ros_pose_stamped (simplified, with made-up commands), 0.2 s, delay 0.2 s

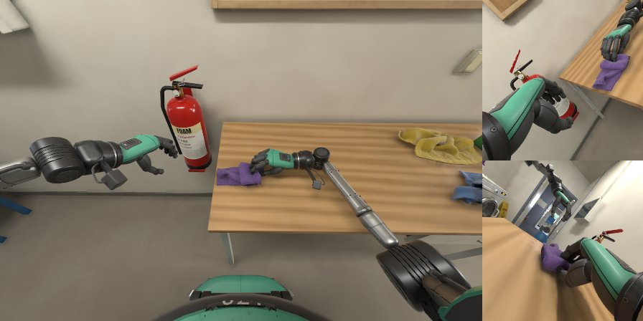R 483 -58 838, 5 67 -75, 4 74 67, 7, tips 15 40 122, 21 62 125, 4 63 125, -12 60 122, -28 61 109. L 438 222 951, 25 -15 -96, -83 48 -29, 44, tips 15 -18 124, 21 -77 125, 4 -76 125, -12 -77 121, -27 -78 109. Base. Head 0 43. Camera 126 0 1317, 66 0 -75, 0 -100 0
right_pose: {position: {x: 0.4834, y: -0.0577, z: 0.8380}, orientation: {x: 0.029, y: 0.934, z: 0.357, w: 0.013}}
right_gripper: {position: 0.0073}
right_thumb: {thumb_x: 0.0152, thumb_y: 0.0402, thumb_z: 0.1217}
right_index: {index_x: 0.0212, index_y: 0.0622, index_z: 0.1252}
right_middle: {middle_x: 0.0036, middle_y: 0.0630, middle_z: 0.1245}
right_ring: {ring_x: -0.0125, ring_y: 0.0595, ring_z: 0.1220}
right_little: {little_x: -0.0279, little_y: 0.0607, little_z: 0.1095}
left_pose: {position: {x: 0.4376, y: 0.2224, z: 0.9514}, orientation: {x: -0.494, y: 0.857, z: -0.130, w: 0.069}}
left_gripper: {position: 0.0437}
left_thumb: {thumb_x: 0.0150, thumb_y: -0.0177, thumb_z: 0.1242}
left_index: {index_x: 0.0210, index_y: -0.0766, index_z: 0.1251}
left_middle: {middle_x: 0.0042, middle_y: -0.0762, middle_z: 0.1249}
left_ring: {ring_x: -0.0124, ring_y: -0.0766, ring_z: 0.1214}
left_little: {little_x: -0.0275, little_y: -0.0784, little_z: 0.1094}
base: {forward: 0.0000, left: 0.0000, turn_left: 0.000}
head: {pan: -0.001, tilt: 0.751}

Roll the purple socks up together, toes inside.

right_pose: {position: {x: 0.4836, y: -0.0564, z: 0.8351}, orientation: {x: 0.029, y: 0.934, z: 0.356, w: 0.013}}
right_gripper: {position: 0.0000}
right_thumb: {thumb_x: 0.0165, thumb_y: 0.0515, thumb_z: 0.1180}
right_index: {index_x: 0.0203, index_y: 0.0524, index_z: 0.1223}
right_middle: {middle_x: 0.0046, middle_y: 0.0580, middle_z: 0.1236}
right_ring: {ring_x: -0.0125, ring_y: 0.0575, ring_z: 0.1220}
right_little: {little_x: -0.0279, little_y: 0.0597, little_z: 0.1095}
left_pose: {position: {x: 0.4378, y: 0.2224, z: 0.9513}, orientation: {x: -0.494, y: 0.857, z: -0.130, w: 0.069}}
left_gripper: {position: 0.0443}
left_thumb: {thumb_x: 0.0149, thumb_y: -0.0173, thumb_z: 0.1250}
left_middle: {middle_x: 0.0041, middle_y: -0.0762, middle_z: 0.1249}
left_ring: {ring_x: -0.0124, ring_y: -0.0768, ring_z: 0.1214}
left_little: {little_x: -0.0274, little_y: -0.0782, little_z: 0.1094}
base: {forward: 0.0000, left: -0.0001, turn_left: 0.000}
